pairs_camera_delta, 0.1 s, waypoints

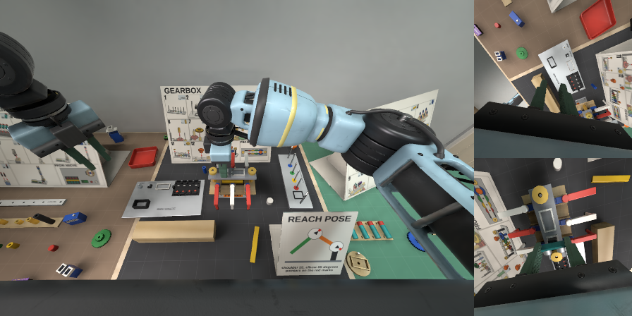R -38 27 481, 0 64 76, 0 76 -64, 43. L -328 5 370, 1 65 76, 60 -61 52, 24. Base. Head 0 49. Camera 1308, 0 -66 -76

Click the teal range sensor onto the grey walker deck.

R: position x=+0 y=+1 z=+1 rotation rx=+0.0 ry=-0.5 rz=+0.2 grip=-10 | L: position x=+0 y=+0 z=+1 rotation rx=+0.3 ry=-0.4 rz=+0.3 grip=+1 | base forward=+0 left=+0 turn_left=+0.0 | head pan=-0.4 tilt=+0.0
